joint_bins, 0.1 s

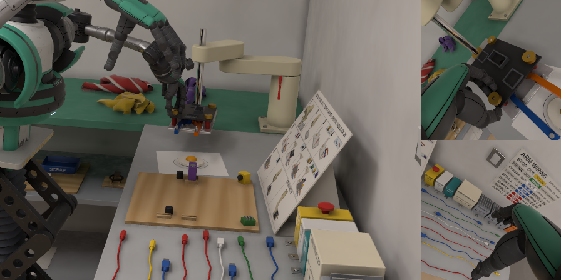R joints 12 99 35 94 98 -95 9, 393 -472 456, 0 0 -100, 100 0 0, 96, tips 15 -12 123, 21 106 124, 4 106 125, -13 107 122, -28 104 102. L joints 113 97 -115 134 -132 96 -76, 360 429 132, 0 -1 -100, -38 -92 1, 33, tips 15 -23 124, 24 -71 126, 6 -71 125, -10 -40 66, -22 -39 60. Torso joints 292. Base. Camera 566 -1638 713, -4 95 -31, 99 7 8

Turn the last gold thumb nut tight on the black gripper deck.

128 128 128 128 128 128 128 255 128 128 128 128 128 128 128 128 128 128 128 128 128 128 128 124 111 131 113 149 146 169 88 128 128 128 128 128 128 128 128 128 128 128 128 128 128 128 128 128 128 128
